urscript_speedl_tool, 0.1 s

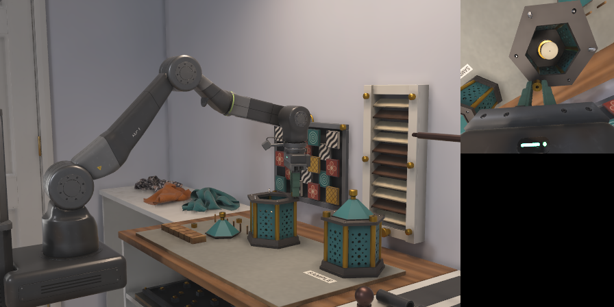R 192 331 1703, 0 100 0, -10 0 100, 19. Base. Camera 1325, 0 12 99, 100 1 0

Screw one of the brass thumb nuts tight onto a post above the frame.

speedl(in_tool([-0.001, -0.006, 0.007, 0.01, 0.01, 1.87]), a=5)
rq_move(235)
set_base([0.000, 0.000, 0.00])
